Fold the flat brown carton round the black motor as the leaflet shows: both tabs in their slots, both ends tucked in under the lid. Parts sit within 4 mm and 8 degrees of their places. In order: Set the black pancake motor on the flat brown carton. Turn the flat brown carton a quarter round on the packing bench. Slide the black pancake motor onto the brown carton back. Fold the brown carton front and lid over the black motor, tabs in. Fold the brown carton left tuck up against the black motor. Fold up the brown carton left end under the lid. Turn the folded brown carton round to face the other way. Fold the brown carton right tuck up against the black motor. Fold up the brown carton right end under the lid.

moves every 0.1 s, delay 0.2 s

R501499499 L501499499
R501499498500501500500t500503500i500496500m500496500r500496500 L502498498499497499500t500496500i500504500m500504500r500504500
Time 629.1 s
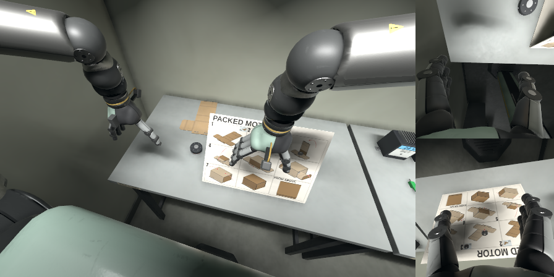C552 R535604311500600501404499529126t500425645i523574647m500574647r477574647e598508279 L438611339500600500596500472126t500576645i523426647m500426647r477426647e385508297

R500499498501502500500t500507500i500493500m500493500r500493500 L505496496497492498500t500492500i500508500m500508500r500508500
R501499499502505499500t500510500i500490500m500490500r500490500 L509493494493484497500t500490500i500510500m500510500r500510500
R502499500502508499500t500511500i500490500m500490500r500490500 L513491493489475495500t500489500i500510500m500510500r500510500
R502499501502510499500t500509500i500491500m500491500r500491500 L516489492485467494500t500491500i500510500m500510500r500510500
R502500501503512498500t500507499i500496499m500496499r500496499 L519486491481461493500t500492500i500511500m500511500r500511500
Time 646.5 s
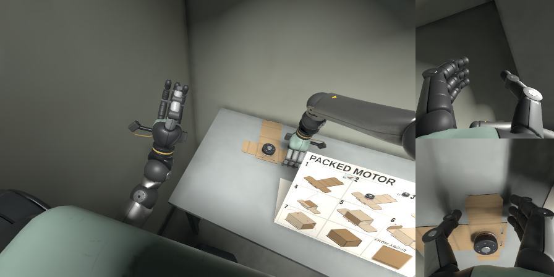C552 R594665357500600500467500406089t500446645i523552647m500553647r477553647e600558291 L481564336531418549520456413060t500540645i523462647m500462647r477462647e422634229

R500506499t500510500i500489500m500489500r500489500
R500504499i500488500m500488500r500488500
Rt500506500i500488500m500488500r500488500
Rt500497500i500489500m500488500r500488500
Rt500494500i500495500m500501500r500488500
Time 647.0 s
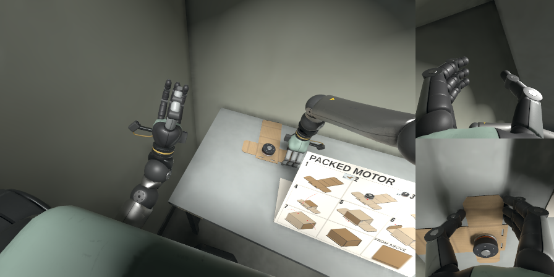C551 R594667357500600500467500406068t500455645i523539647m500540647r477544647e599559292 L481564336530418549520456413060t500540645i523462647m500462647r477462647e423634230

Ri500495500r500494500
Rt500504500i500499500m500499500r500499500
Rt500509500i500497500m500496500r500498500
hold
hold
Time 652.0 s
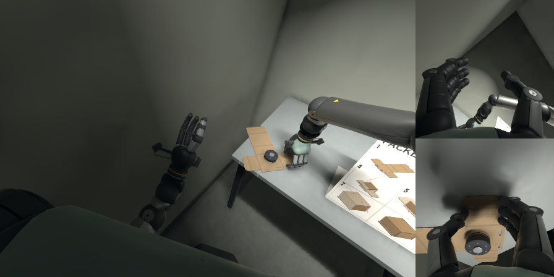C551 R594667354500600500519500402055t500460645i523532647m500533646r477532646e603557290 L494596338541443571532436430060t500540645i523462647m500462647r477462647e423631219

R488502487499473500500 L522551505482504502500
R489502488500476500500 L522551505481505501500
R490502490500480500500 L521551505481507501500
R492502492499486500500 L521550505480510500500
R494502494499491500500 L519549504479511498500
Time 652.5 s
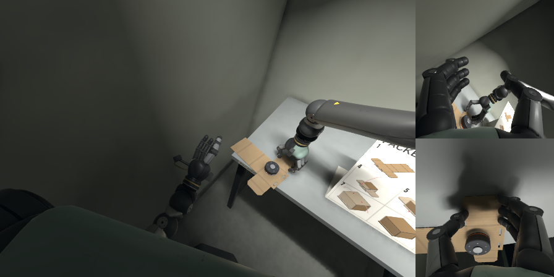C551 R589667349500600500564500423055t500460645i523532647m500533646r477532646e605554288 L506624341548469582532419451060t500540645i523462647m500462647r477462647e429632217

R496502495 L516545503481511497500
L513537501484511498500
L509526501488509498500
L505517500492506499500
L503510499496503499500
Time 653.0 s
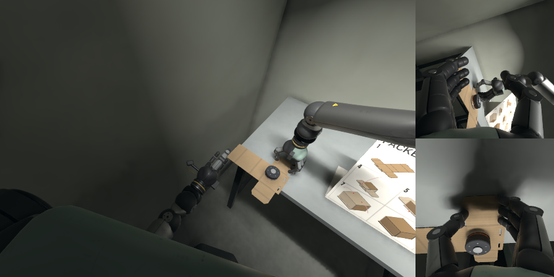C552 R587667347500600500575500433055t500460645i523532647m500533646r477532646e605553288 L516649343564495577522405476060t500540645i523462647m500462647r477462647e429634224

L501506499
L500502499
hold
hold
hold
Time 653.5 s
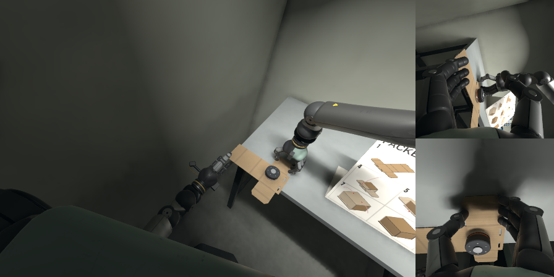C552 R587667347500600500575500433055t500460645i523532647m500533646r477532646e605553288 L518655343568500574519403482060t500540645i523462647m500462647r477462647e428635227

hold
L499500500
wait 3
Rt500511498i500494498m500496499r500497499
R499501497t500507499i500498499m500499500r500500499
Rt500503500i500503500m500503500r500503500
Rt500501500i500504500m500504500r500504500
R500500499i500505500
R501499500i500503500m500504501
R501496500m500502500
R501494499m500500501
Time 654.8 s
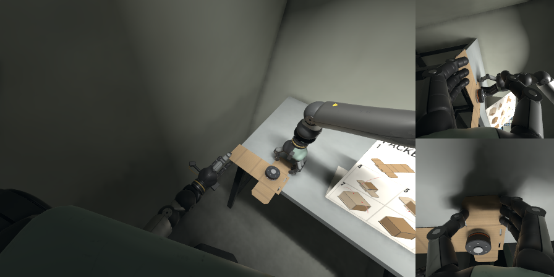C552 R587667347500600499575500434058t500461645i523536647m500536646r477536646e605553288 L518655343568500574519403482060t500540645i523462647m500462647r477462647e428635227

R500495499t500501501m500499500
R499497499t500501500
hold
hold
R498499499t500498500i500502500m500502500r500502501
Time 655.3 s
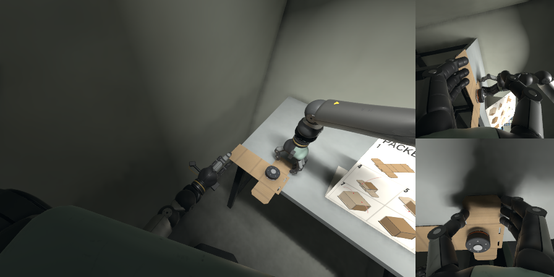C552 R587665347500600499575499434058t500461645i523537647m500537647r477536646e605552288 L518655343568500574519403482060t500540645i523462647m500462647r477462647e428635227

R496498499t500494500i500505500m500505500r500506500
R493498499t500491500i500509500m500509500r500509500
R491498498501501500500t500490500i500509500m500509500r500509500
R489498498
R489497498500501500500
R487497495500501500500
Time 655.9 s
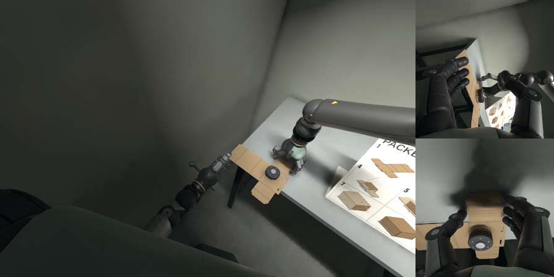C552 R584665347500600500574500433071t500455645i523544647m500544647r477544646e605552288 L518655343568500574519403482060t500540645i523462647m500462647r477462647e428635227

R485498492
R484499487
R483499483
R483500481
R483500481
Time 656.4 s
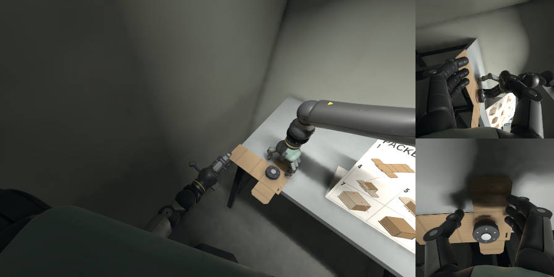C552 R577664344500600500574500432078t500451645i523547647m500547647r477547647e605551288 L518655343568500574519403482060t500540645i523462647m500462647r477462647e428635227

R487500486
R491500490
R494500493
R496499495
hold
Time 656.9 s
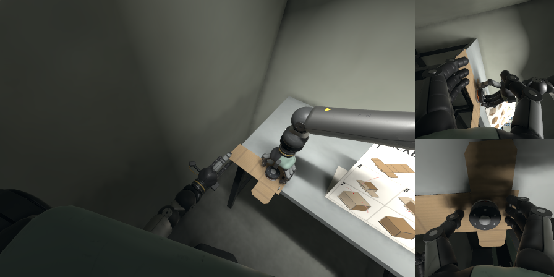C552 R570664336500600500574500432078t500451645i523547647m500547647r477547647e607551287 L518655343568500574519403482060t500540645i523462647m500462647r477462647e428635227

R499499499
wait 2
Rt500505500i500496500m500497500r500497500
R499498499t500508500i500493500m500493500r500493500
Rt500511500i500490500m500490500r500490500
R499499500t500510500i500489500m500488500r500488500
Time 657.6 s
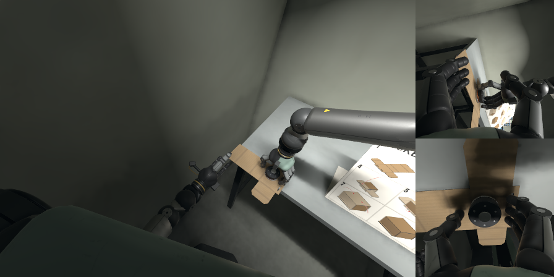C552 R569664335500600500574500432076t500452645i523546647m500546647r477546647e607551287 L518655343568500574519403482060t500540645i523462647m500462647r477462647e428635227

Rt500511500i500488500m500488500r500488500
Ri500494500m500494500r500494500
Rt500506499i500499499m500498499r500499499
Rt500516497i500496499m500492499r500496499
Rt500525493i500491498m500485497r500491498
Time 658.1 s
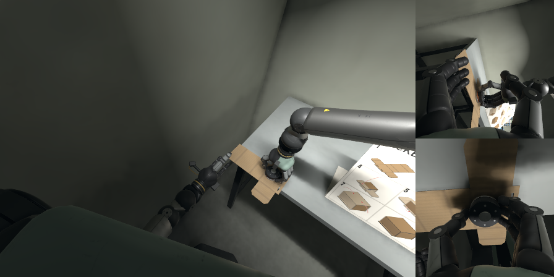C552 R569664335500600500574500432056t500463645i523532646m500537647r477532647e607551287 L518655343568500574519403482060t500540645i523462647m500462647r477462647e428635227

Rt500524493i500490498m500484497
Rt500527491i500487498m500476495r500485497
Rm500475495
Ri500489498r500485497
hold
R500498499
R500496499
R500493498
R500492496500499501500
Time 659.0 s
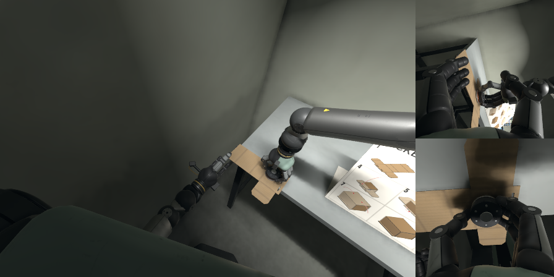C552 R569664335500600500574500432053t500467644i523528646m500538647r477530646e607551287 L518655343568500574519403482060t500540645i523462647m500462647r477462647e428635227

R500494492500497500500
R501495490500496500500
R501497491500496500500
R501498493
R500499496500499500500
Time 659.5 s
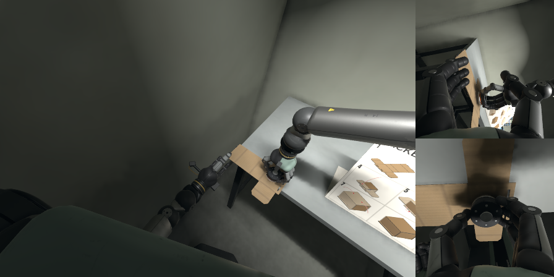C552 R569662332500600500576500435053t500467644i523528646m500538647r477530646e609549285 L518655343568500574519403482060t500540645i523462647m500462647r477462647e428635227

R500498498
hold
hold
R499501500
R499503500
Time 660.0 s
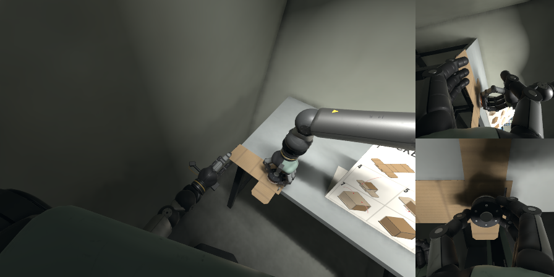C552 R570662331500600500577500437053t500467644i523528646m500538647r477530646e610549285 L518655343568500574519403482060t500540645i523462647m500462647r477462647e428635227

R500504500
R500503500
R499503499
R499502499
hold
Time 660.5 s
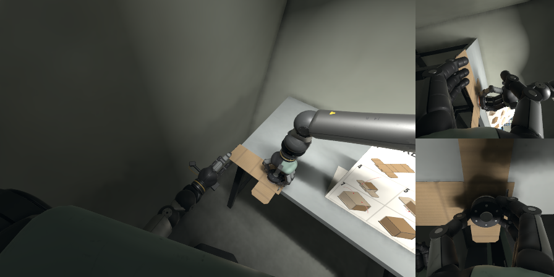C552 R570664331500600500577500437053t500467644i523528646m500538647r477530646e609550285 L518655343568500574519403482060t500540645i523462647m500462647r477462647e428635227

hold
R500500499t500514497i500495499m500488499r500493499
R500499499t500501500i500499500m500500501r500499500
Rt500499500i500501500m500501500r500501500
hold
Rt500500499i500501500m500501500r500501500
Ri500502500m500501500r500501500
Rt500496500i500506500m500505500r500506500
Rt500491500i500513500m500508499r500512500
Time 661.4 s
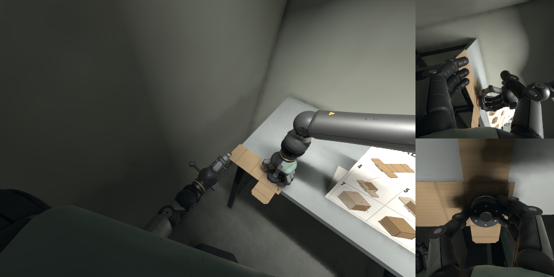C552 R570664331500600500577500437058t500464644i523530646m500540647r477532646e609551285 L518655343568500574519403482060t500540645i523462647m500462647r477462647e428635227

Rt500487500i500515500m500510499r500514500
R500499500t500487500i500515500m500511499r500513500
R503499502t500488500i500513500m500512500r500511500
R506500505m500508500
R512500510m500503500
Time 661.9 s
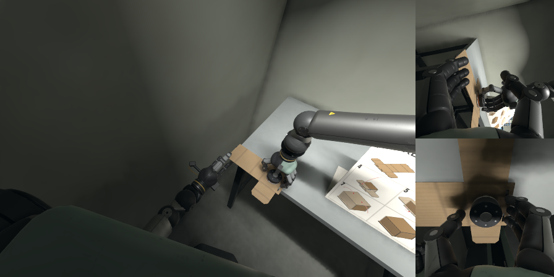C552 R570664332500600500577500437081t500452644i523546646m500551646r477547647e609551285 L518655343568500574519403482060t500540645i523462647m500462647r477462647e428635227

R516501515m500499500r500502500
R519501518501501500500m500498500
R521500520501502500500m500497500
R522500521500504500500
R520500520500505500500
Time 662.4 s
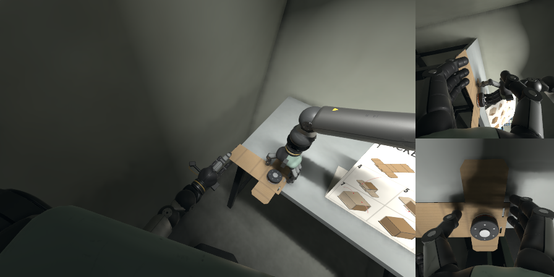C552 R578665339500600500577500436091t500446644i523552646m500555646r477552647e609551285 L518655343568500574519403482060t500540645i523462647m500462647r477462647e428635227

R515499516500504499500
R510499510
R504500504501501500500 L499499499
R501501500 Le497500503
hold
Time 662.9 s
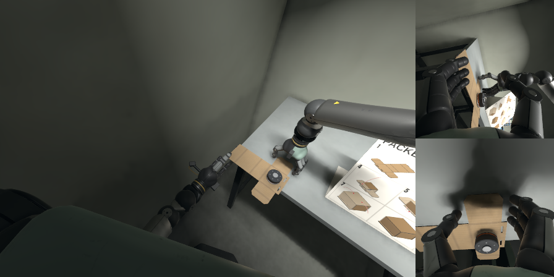C552 R586665347500600500573500432090t500446644i523552646m500553646r477552647e606553288 L518655343568500574519403482060t500540645i523462647m500462647r477462647e428635227

hold
hold
R500501499t500503500i500496500m500496500r500497500 L500502500t500496500i500503500m500503500r500503500
R500504498t500507500i500492500m500492500r500493500 L501505500t500493500i500507500m500507500r500507500
R500505498t500510500i500489500m500489500r500490500 L501509500t500490500i500510500m500510500r500510500
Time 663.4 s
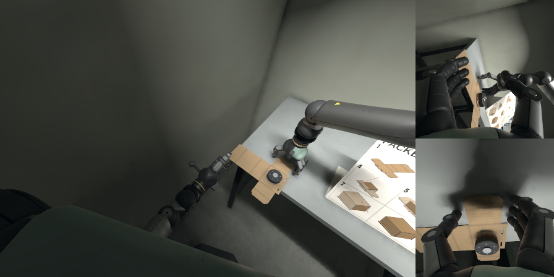C552 R587666348500600500572501431089t500446644i523552646m500553646r477552647e606554287 L518655343568500574519403482060t500540645i523462647m500462647r477462647e428635228

R500505499t500510500i500488500m500488500r500488500 L502512500t500488500i500512500m500512500r500512500
R499504500t500508500i500488500m500488500r500488500 L502515501t500491500i500508500m500508500r500508500
Rt500494500i500488500m500487500r500488500 L503517502500501500500t500495499i500502500m500502500r500502500
Ri500490500m500488500r500488500 L503518502t500499500i500501500m500501500r500501500
Ri500495500m500501500r500489500 L503517501t500496500i500504500m500504500r500504500
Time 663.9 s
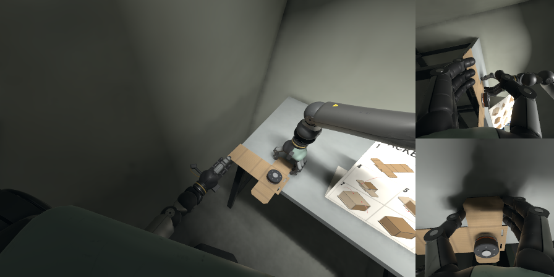C551 R587667348500600500572500431068t500455645i523539646m500540646r477542646e606555288 L519662344568500574519403482035t500528645i523475647m500475647r477475647e429636230

Ri500495500r500495500 L503517501t500496499i500502499m500502499r500502499
Rt500505500i500499500m500499500r500499500 L503516502t500490497i500505499m500505499r500505499
Rt500510500i500497500m500496500r500498500 L504513504t500498500i500502500m500502500r500502500
Ri500498500 L506510506t500497499
L509506508t500493498i500504499m500504499r500504499e515503508
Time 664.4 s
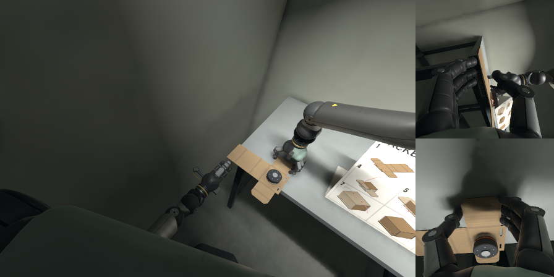C551 R587667348501600500572499431071t500449645i523534646m500538646r477537646e605555289 L521671345568500573519403482026t500522644i523478646m500478646r477478646e432637234

Ri500497500m500495500r500496500 L510503510t500501500i500500501m500500501r500500501e516502508
Rt500506500 L511501511t500503501e513502511
Rt500506500i500496500r500495500 L510499511t500505502i500499501m500499501r500499501e509502512
Rt500507500m500494500 L508499509e507502509
Rt500508500i500495500r500494500 L504499505e505501506
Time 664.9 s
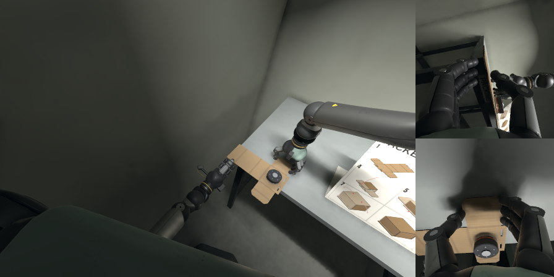C551 R587668348500600500572500431066t500453645i523533646m500537646r477538646e605555288 L526674350568500573519403482024t500521644i523479647m500479647r477479647e438638239

Rt500509500m500493500r500493500 L502499502e502500503
R498505498t500510500i500494500 Le501500502
R498505497t500511499m500493499r500493499
R497506497i500494499m500493499r500493499
Rt500510499i500494499m500493499r500493499
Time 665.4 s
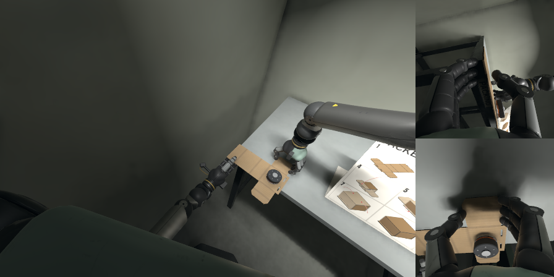C551 R587667348500600500572500431062t500456645i523532646m500536646r477536646e606555288 L528674352568500573519403482026t500523645i523479647m500479647r477479647e441639241

Rt500509500i500494499m500493500r500493500
hold
Rt500510499i500493499m500493499r500493499
Rt500511499i500492499m500492499r500492499 Lt500499500i500503500m500503500r500503500
R497506498t500512499 L499499500t500495500i500506500m500506500r500506500
R498506498t500513498i500491498m500492499r500492499 L499498500
Rt500514498 L499497500i500506500m500506500r500506500
R499507499t500515498i500490498m500491499r500491499 Lt500495501i500506500m500506500r500506500
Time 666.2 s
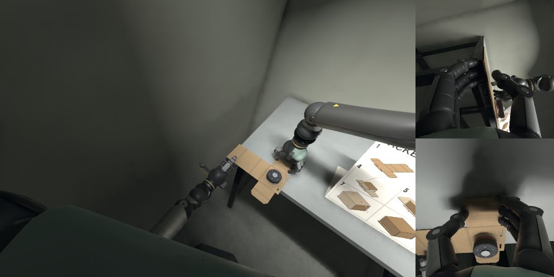C551 R587667348500600500573500431055t500460644i523531646m500533646r477533646e606555288 L528674352568500573519403482023t500522645i523481647m500481647r477481647e440639241

R500507499 L500498500t500495501i500506500m500506500r500506500
Rt500517497i500489498m500490499r500490499 L500497500t500495500i500506500m500506500r500506500
R500507499500500500500 L500497500t500494499i500506499m500506499r500506499
Rt500518497i500488498m500489499 L500498500t500494499i500506499m500506499r500506499
Rt500519497r500489499 Lt500498499i500502499m500501499r500501499
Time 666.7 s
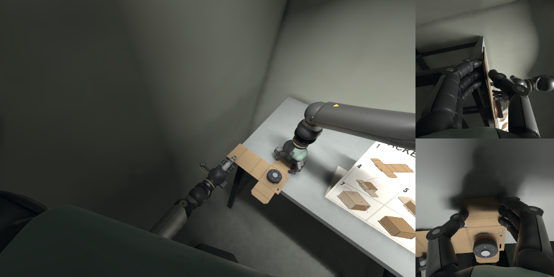C551 R588667348500600500573500431055t500460644i523531646m500533646r477533646e606555288 L528672352568500573519403482008t500515646i523489647m500489647r477489647e441639241

Rt500520496m500488498 L500498500500500501500t500490495i500506497m500504498r500504498
L500495499503500504500t500481490i500511495m500508496r500508496
Rt500522496i500487497m500487498r500488498 L501490499507500507500t500475485i500515493m500512494r500512494
L503484497511500513500t500477487i500515493m500513494
Rt500524495i500486497m500486498r500487498 L505477495516500518500r500509496
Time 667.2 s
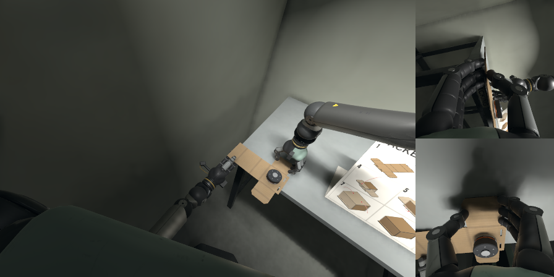C551 R587667348500600500573500431055t500460644i523531647m500533646r477533646e606555288 L528671352568500573521404480000t500511644i523492646m500494646r477496645e440639241

L509471492521500523500m500513494
L512468490525500526500
L515469487526500528500
L516472486526500528500
L517476485526500528500
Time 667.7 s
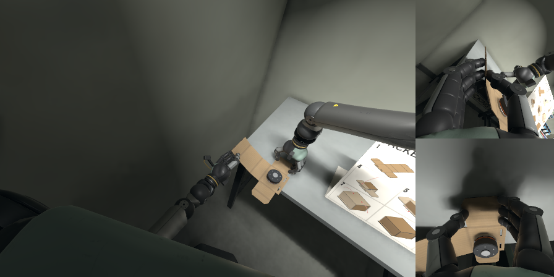C551 R588667348500600500573500431055t500460644i523531647m500533646r477533646e606555288 L531658350568500573551428453000t500509643i523493646m500494645r477497644e436638239

L518478484527500529500e494500506
L519482483526500529500
L519485483526500528500
L520488482526500528500
L520490482526500529500
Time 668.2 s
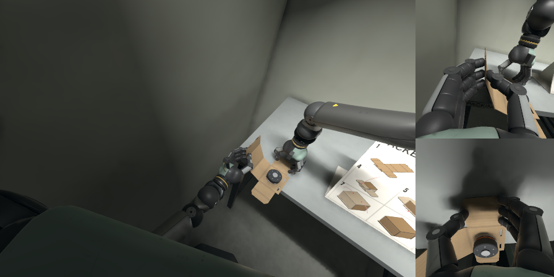C551 R588667348500600500573500431055t500460644i523531647m500533646r477533646e606555289 L540646342568500573573492432000t500509643i523493646m500494645r477498644e432638240

L520493482526500529500
L520496482526500529500
L521499481526500529500
L521502481526500528500t500479488m500514493e508502510
L520505481526500529500
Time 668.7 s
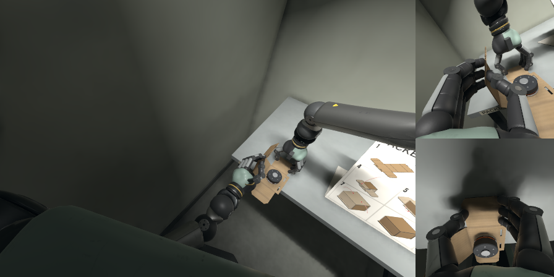C551 R587667348500600500573500431055t500460644i523531647m500533646r477533646e606555289 L551641332568500573559560446000t500509643i523493646m500494645r477499644e435639242

L519508483526500529500
L519511483526500529500
L517513484525500529500
L516514485526500529500
L515516487526500528500
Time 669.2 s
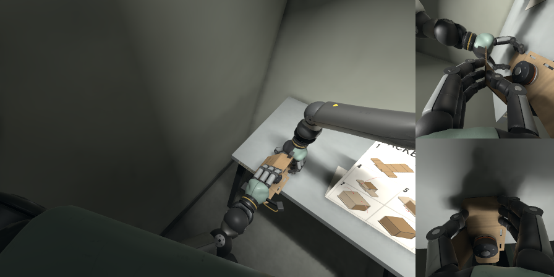C551 R587667348500600500573500431055t500460644i523531647m500533646r477533646e606555289 L561644322568500573515598486000t500509643i523493646m500494645r477500644e440639246

L513518488526500529500
L511517490525499529500
L508517492525499528500e511499513
L506516495524500527500t500479489m500515493r500504498
L503513498523500525500
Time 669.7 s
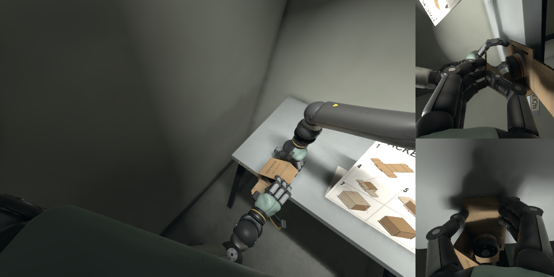C551 R587667348500600500573500431055t500460644i523531647m500533646r477533646e606555289 L569653315568500573464587533000t500509643i523493646m500494645r477501643e446639251

L502510499521500523500
L501508499519500521500
L500507500517500519500
L499505501515499517500t500480489m500516492r500502499
L499504501512499514500
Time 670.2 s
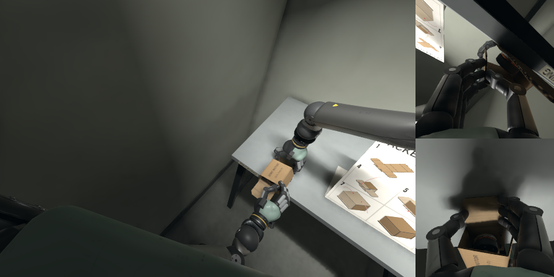C551 R587667348500600500573500431055t500460644i523531647m500533646r477533646e606555289 L570660313569500573435544562000t500509643i523493646m500494646r477502643e449639257

L500502501509500510500
L500501500506500506500
L500500500503500503500
L500500500m500517491r500500499
hold
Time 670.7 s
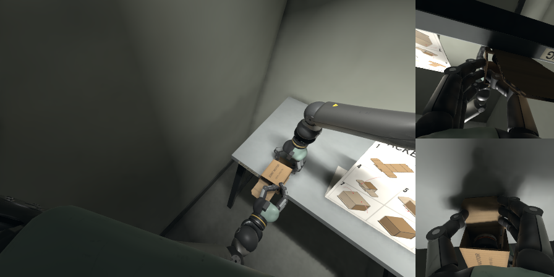C551 R587667348500600500573500431055t500460644i523531647m500533646r477533646e606555289 L570662313568500573428515568000t500508643i523494646m500494646r477502643e450639260

hold
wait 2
L500500501
hold
L500500501i500511495m500518490r500500501
hold
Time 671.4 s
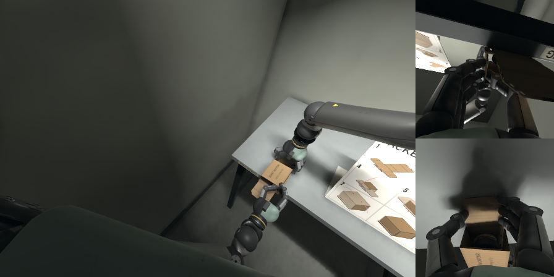C551 R587667348500600500573500431055t500460644i523531647m500533646r477533646e606555289 L570662313569500573428514568000t500508643i523495645m500494645r477502642e450639260

hold
L500500501501499501500
L501503500504499504500
L502504499506500507500
L502502499
L501501500502500502500
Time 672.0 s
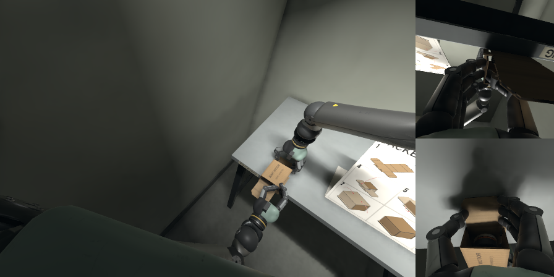C551 R587667348500600500573500431055t500460644i523531647m500533646r477533646e606555289 L570663313568500573427508568000t500508643i523495645m500494645r477502643e451639260

hold
L501501500
L500501501
Lm500519489
L499500502
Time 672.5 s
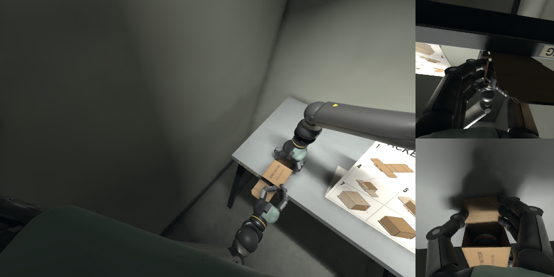C551 R587667348500600500573500431055t500460644i523531647m500533646r477533646e606555289 L571664313568500573427504568000t500508643i523495645m500494645r477502643e451638260

hold
L499501501
L499501501
L499501502
hold
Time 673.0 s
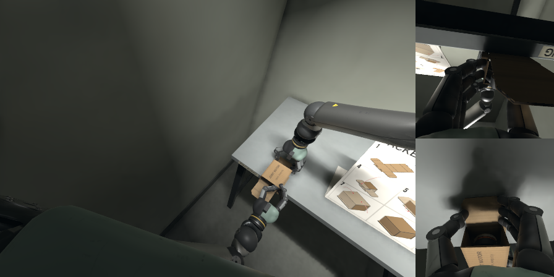C551 R587667348500600500573500431055t500460644i523531647m500533646r477533646e606555289 L570664314568500573427504568000t500508643i523495645m500494645r477502643e451638260

L499500502
L499501502
hold
L498501502t500482490m500521489
hold
L498501503
L498502503
L498504502
hold
L498502502
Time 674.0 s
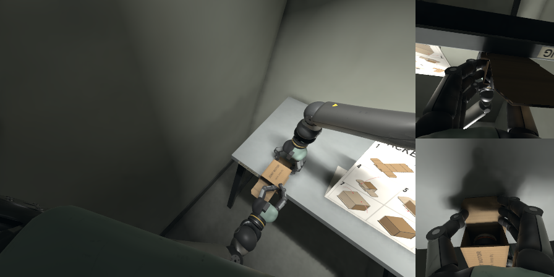C551 R587667348500600500572500431055t500460644i523531647m500533646r477533646e606555289 L570664314569500573427504568000t500508643i523495645m500493645r477502643e450638261

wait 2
R500506498t500522496i500487497m500488498r500488498 L498500502t500491496i500505498m500511495
Rt500514499i500495499m500494500r500494500 L499499501t500500501i500501500m500501500
Rt500505500i500503500m500501500r500501500 L499498501t500501500i500499500m500499500r500499500
Rt500501501i500506500m500504501r500504501
Ri500506500m500504501r500504501 L497499499t500501499i500499499m500500499r500498500
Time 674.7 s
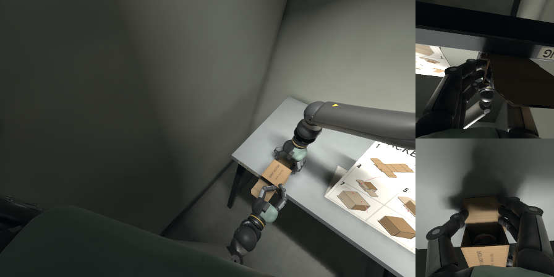C551 R587667348500600500572500431055t500460644i523531647m500533646r477533646e606555289 L570665314568500573427504568000t500508644i523495646m500492645r477501643e450639261

Ri500506500m500504501r500504501 L495499496m500500499r500498500
Rt500501500i500503500m500504501r500504501 L492499492t500505500i500495500m500496500r500494501
Ri500501500m500505501r500505501 L489499489t500508501i500490500m500492500r500486502
R501503498i500499500 L488500488i500490500m500491500r500486502
R501501498m500505501r500505501 L489499488t500506501i500494500m500495500r500489502
